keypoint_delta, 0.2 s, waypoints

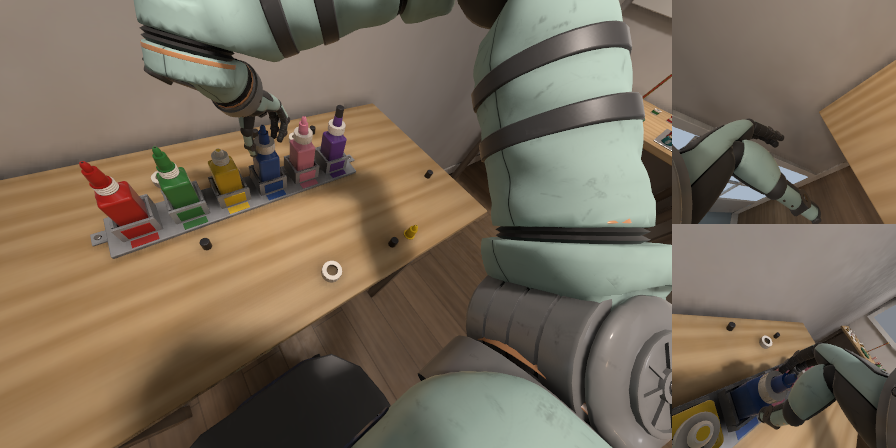R -80 288 353, 0 100 1, 51 -1 86, 48, tips 12 9 105, 18 69 105, 3 69 105. L -487 122 -45, 0 100 0, 77 0 -64, 81, tips 13 10 103, 18 -89 104, 3 -90 105. Base. Camera 406, 14 83 55, 99 -17 0

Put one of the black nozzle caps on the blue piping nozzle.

R501500501501501504497501497t499500500i500500500m500500500 L500500500 B500500500
